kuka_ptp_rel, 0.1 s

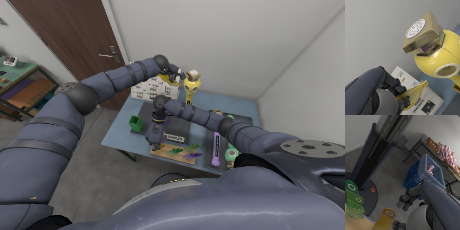R joints 36 19 -57 99 82 -99 -84, 333 -7 229, -2 7 -100, -87 49 5, 26, tips 15 26 125, 24 67 126, 6 68 125, -10 40 66, -21 39 59. L joints 82 -5 -93 58 57 -47 28, 646 -168 343, 18 3 -98, -70 70 -11, 0, tips 16 -42 124, 21 -52 126, 4 -50 123, -12 -47 122, -28 -50 109. Torso joints 872. Base. Head -16 57. Camera 118 -19 810, 52 -15 -84, -28 -96 0

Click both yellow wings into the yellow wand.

R: PTP_REL {A1 -0.64, A2 -0.17, A3 -0.62, A4 -1.57, A5 -0.90, A6 1.04, A7 -1.60}
R: GRIP(16.6)
R: SET_thumb({thumb_x 0.1, thumb_y 2.1, thumb_z 0.0})
R: SET_index({index_x 0.0, index_y -2.3, index_z 0.0})
R: SET_middle({middle_x 0.0, middle_y -1.9, middle_z 0.0})
L: PTP_REL {A1 0.00, A2 0.03, A3 0.00, A4 0.05, A5 -0.02, A6 -0.01, A7 0.03}
